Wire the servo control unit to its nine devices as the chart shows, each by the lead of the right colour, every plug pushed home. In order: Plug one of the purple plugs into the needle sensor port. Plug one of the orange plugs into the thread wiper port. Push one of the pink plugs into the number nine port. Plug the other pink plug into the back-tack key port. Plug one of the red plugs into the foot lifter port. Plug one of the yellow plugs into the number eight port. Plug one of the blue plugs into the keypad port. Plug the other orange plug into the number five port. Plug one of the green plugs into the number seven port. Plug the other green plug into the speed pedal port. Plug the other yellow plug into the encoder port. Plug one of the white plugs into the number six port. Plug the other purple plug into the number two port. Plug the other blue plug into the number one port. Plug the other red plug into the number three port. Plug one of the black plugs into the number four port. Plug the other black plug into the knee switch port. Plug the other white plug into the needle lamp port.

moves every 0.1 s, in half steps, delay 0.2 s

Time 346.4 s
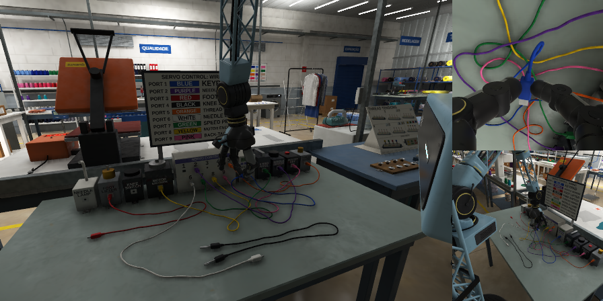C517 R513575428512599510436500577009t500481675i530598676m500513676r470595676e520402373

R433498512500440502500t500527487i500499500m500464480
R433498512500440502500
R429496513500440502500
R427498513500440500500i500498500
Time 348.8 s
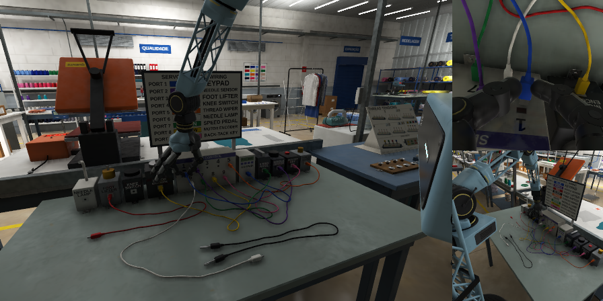C517 R462583447493599513410499456008t500482675i530617663m500513677r470619662e522423394

hold
R498498502501500496500
R497498504505500489500
R493498509506500487500
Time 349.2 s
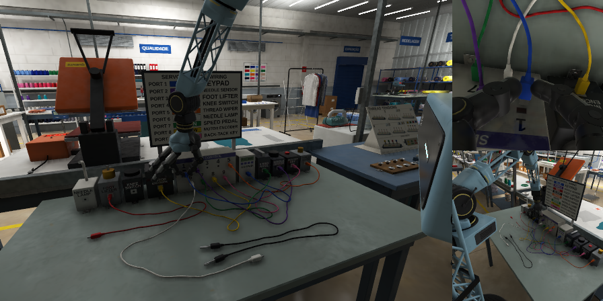C517 R462583447493599513410499456008t500482675i530624657m500513677r470626656e522423394

R493498511507500489500
R496498515505500493500
R496498515
R496500513
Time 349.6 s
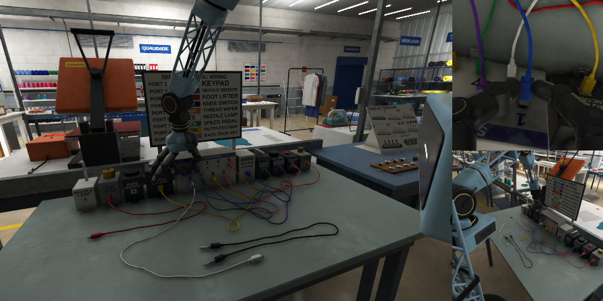C517 R461583449501599517411508456008t500482675i530624657m500513677r470626655e517425390

Ri500502498
hold
hold
hold
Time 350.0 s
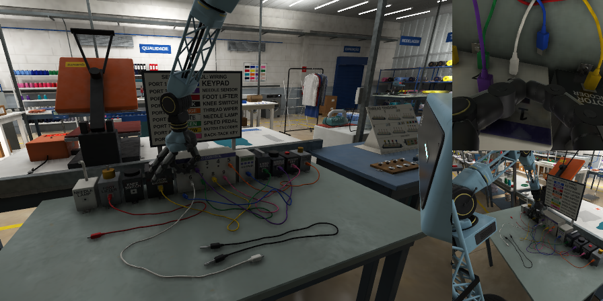C517 R460583452501598517411509456000t500488673i530625656m500505673r470626655e516426390

hold
hold
hold
hold
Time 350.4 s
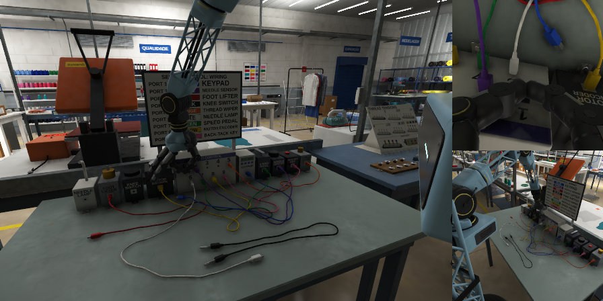C517 R460583451501598517411509456000t500488673i530626655m500505673r470626655e516426390

hold
R503496492t500509496i500499501m500483491r500499501
R508490481t500489503m500516505
R510476471500494500500t500485503m500520505
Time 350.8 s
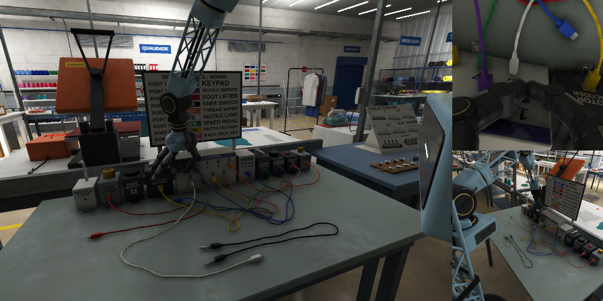C517 R460583451501598517411509456000t500488673i530626655m500505674r470626655e516426390

R513464462500486500500
R518462453498470502500t500492501
R524474447496456502500m500503500
R522492447496444502500
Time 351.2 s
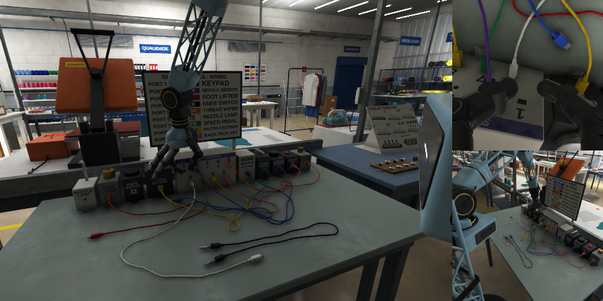C517 R462577445500598518414509449024t500476675i530625656m500523678r470625656e517420387

R514510450497438504500m500499500
R499534474495434505500
R486552502494434503500t500501500
R477560525494438503500m500499500
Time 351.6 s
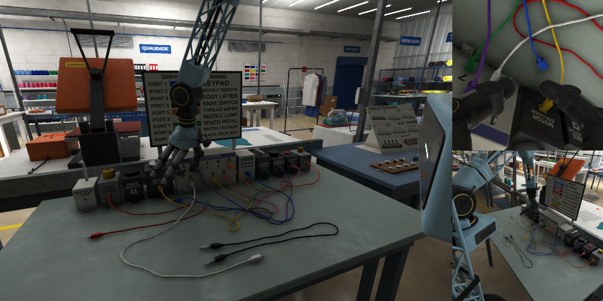C517 R466577434490599514441505419026t500474675i530625656m500524678r470625656e526412389

R473558527494444503500
R472554522494454503500
R473552513496466502500
R477542497498480502500
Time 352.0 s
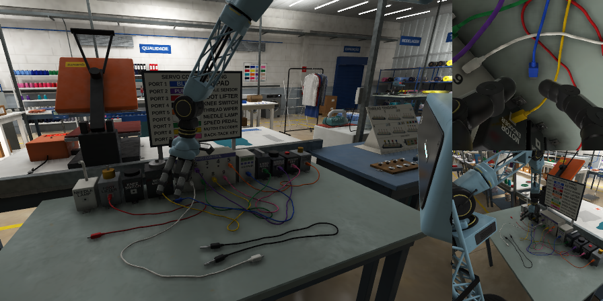C517 R461588438486599504482501402025t500475675i530625656m500523678r470625656e536427405

R482526484
R490510485
hold
hold
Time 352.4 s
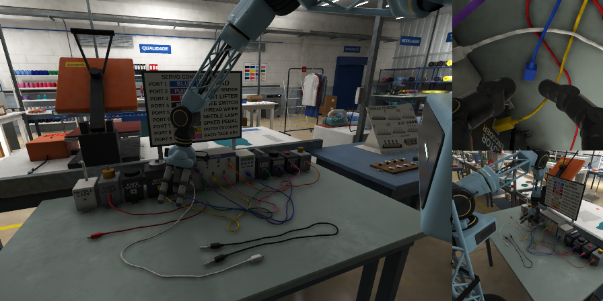C517 R456596436484599501494500400025t500475675i530625656m500523678r470625656e536438410

R502500500
R500502498
R502510498500498500500
R503522496
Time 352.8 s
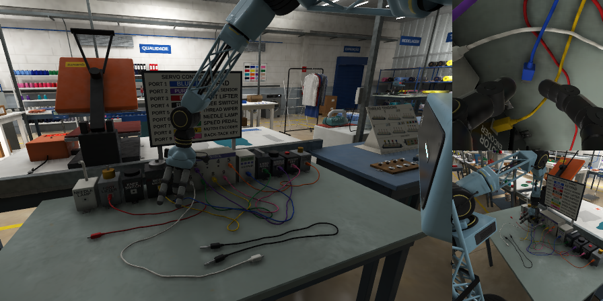C517 R456596436484599501494500400025t500475675i530625656m500523678r470625656e536438410

R503532496500496500500
R502536498
R502530500
R502520498
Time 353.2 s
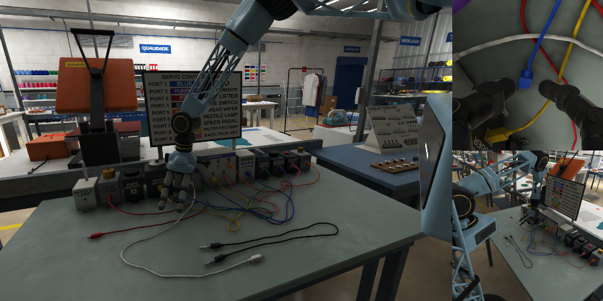C517 R457602436484599500496500400025t500475675i530625656m500523678r470625656e535443411

R500510498
hold
hold
hold
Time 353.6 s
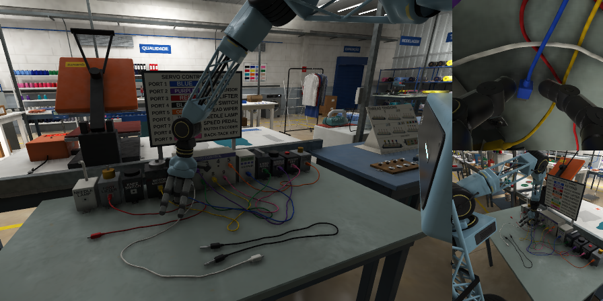C517 R457605435484599500496500400025t500475675i530625656m500523678r470625656e535445412

hold
R500502500
hold
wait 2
R500500500
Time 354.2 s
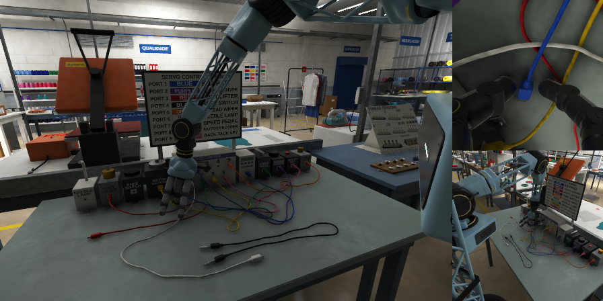C517 R457605435484599500496500400025t500475675i530625656m500523678r470625656e534445412

R500502500
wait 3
Rt500502501m500496500
Rt500504501m500494500
hold
Rt500505500m500494500
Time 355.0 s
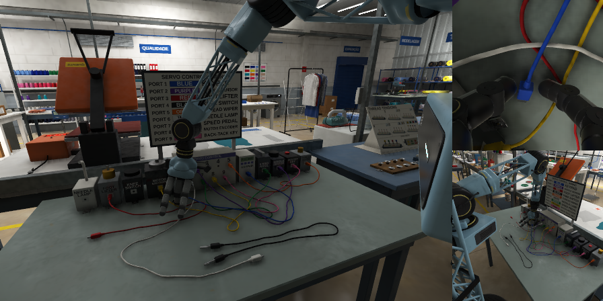C517 R457606435484599500496500400022t500476676i530625656m500521678r470625656e534445412

Rt500506500m500494500
Rt500506500m500494500
Rt500511496i500497503m500484493r500497503
Rt500522490i500495505m500467483r500493506
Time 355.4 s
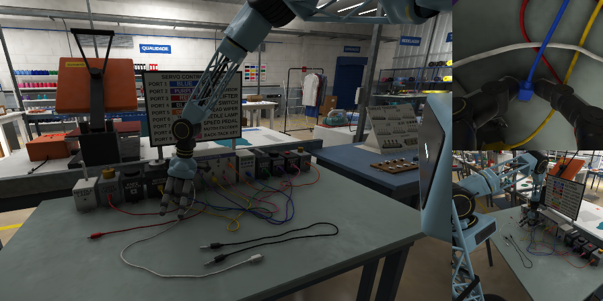C517 R457606435484599500496500400013t500479676i530625656m500516679r470625656e534445412

Rt500530484i500493506m500456472r500493506
Ri500492506m500457474r500492506
Ri500492506r500492506
Rt500528486i500492506r500492506
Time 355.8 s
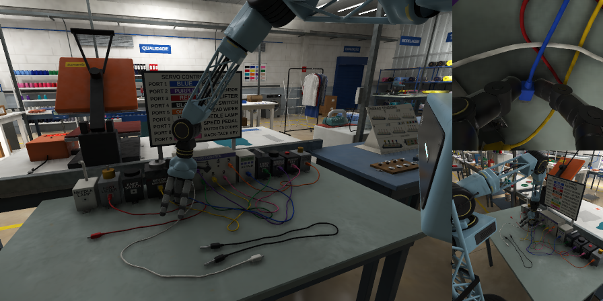C517 R457606435484599500496500400009t500483676i530619662m500515678r470619662e534445412

Ri500492505r500492505
Ri500492505r500492505
Ri500492505r500492505
Ri500492505r500492505
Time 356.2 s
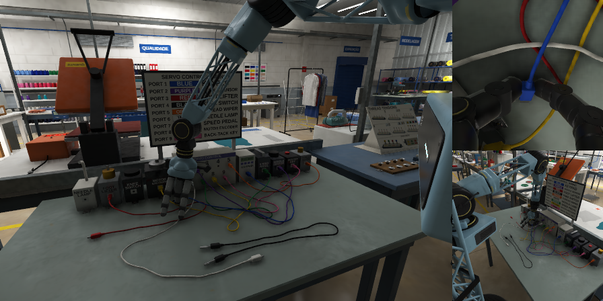C517 R457606435484599500496500400009t500483675i530611668m500515678r470610668e534445412

Ri500492505r500492505
R500500500
hold
hold
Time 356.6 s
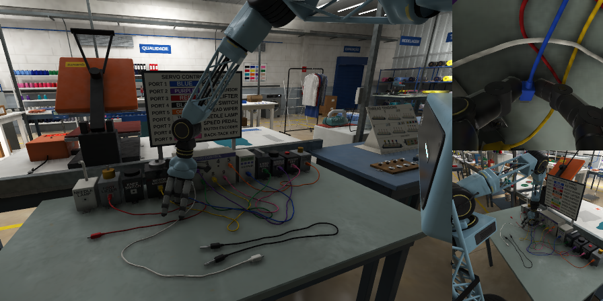C517 R457606435484599500496500400009t500483675i530603673m500515678r470601674e534445412

hold
R500500500501498496500
R498500500501500494500
R496500500499500490500
R498500500499500488500
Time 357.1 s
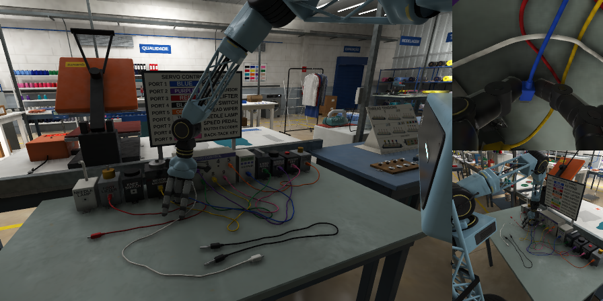C517 R457606435485599500496500400009t500483675i530600674m500515678r470598676e534445412

R498500500498500484500
R496500500498500480500
R496502499497500478500
R496502500498500480500
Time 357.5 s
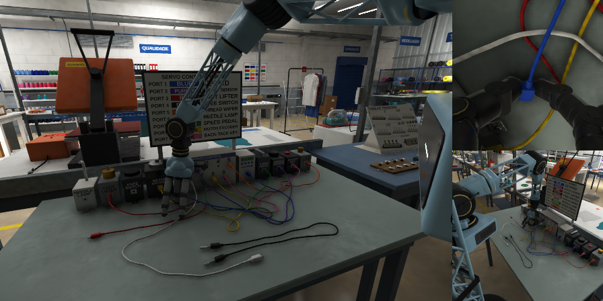C517 R457605436493600499496499400009t500483675i530599675m500515678r470598676e530447410

R498502498498500482500
R498504500498500484500
R498504500499500488500
R500504500499500490500
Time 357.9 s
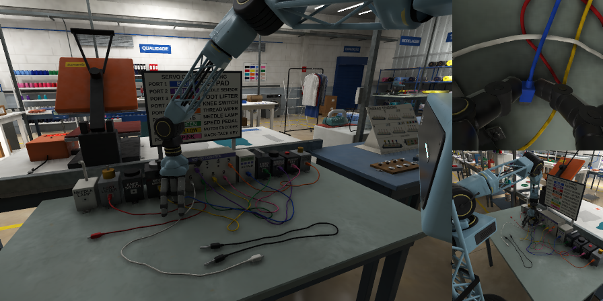C517 R456605436507600497496497400009t500483675i530599675m500515678r470598676e524451407

hold
hold
R502504498
hold
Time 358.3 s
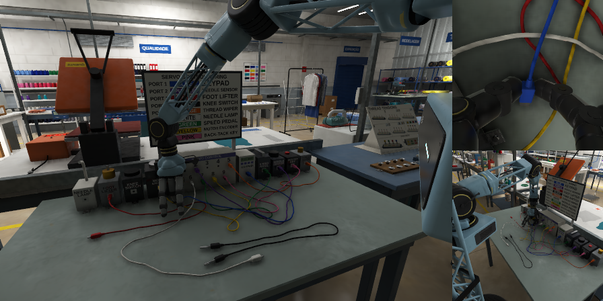C517 R456605436513599496496497400009t500483675i530599675m500515678r470598676e521454406

hold
R502492500
R502476500
R504452500500506502500
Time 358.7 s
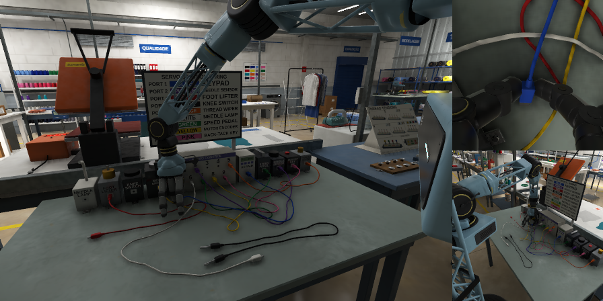C517 R456605436513599496496497400009t500483675i530599675m500515678r470598676e521454406

R504430500501514506500
R508412499501530512500
R512404497502542516500
R514402496502550520500
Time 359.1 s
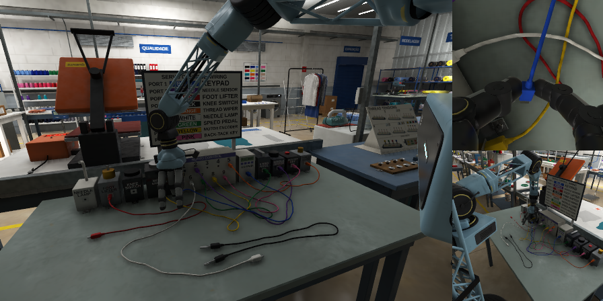C517 R456594435510599496489497401009t500483675i530599675m500515679r470598676e526441405

R514408496505552522500
R515414494507552521500
R521424493508550519500
R532454496508550517500
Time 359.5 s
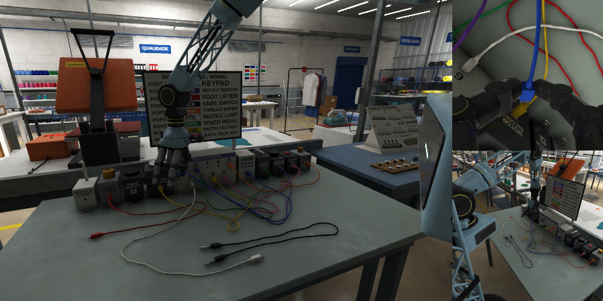C517 R458577435497600498459497409009t500483675i530599675m500515679r470598676e534424402

R539494503510550517500
R527540519512550515500
R506568530514548514500
R494578537513538510500
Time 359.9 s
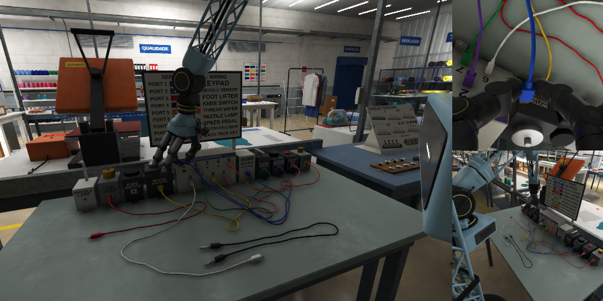C517 R464567435485598509429495430009t500483675i530599675m500515679r470598676e537408393

R491570539511528507500
R491550539508516503500
R490530533
R493514521
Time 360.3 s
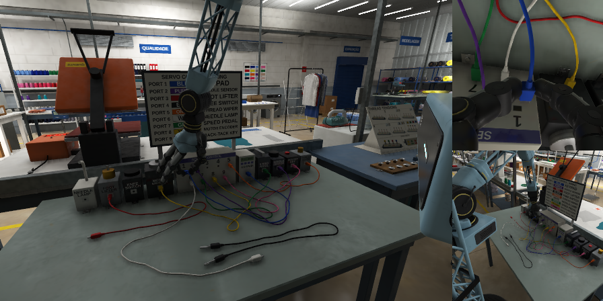C517 R464581442481596522412494452009t500483675i530599675m500515679r470598676e522415388

hold
hold
hold
hold
